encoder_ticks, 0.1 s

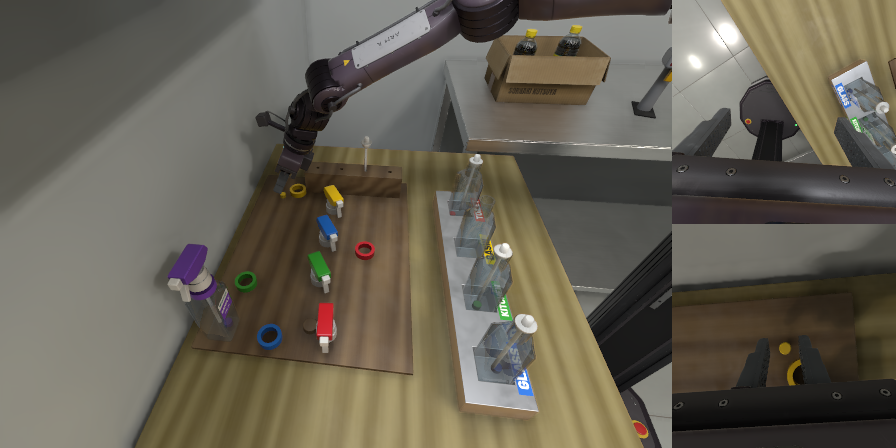R joints 42 78 -84 37 -31 14 -61, 334 -835 53, 24 -35 -91, -82 -58 1, 30. L joints 146 -8 -135 99 -28 48 -159, 440 -50 326, 0 0 -100, 0 -100 0, 110. Torso joints 863. Base. Camera 723 -284 562, -52 -49 -70, -67 74 -2
2529,2938,1089,2470,1694,2211,1359,30,3712,1958,512,3171,1733,2593,241,110,863,0,0,2048

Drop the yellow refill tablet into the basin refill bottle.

2526,2932,1089,2461,1697,2214,1359,30,3712,1958,512,3171,1733,2593,241,110,863,0,0,2048
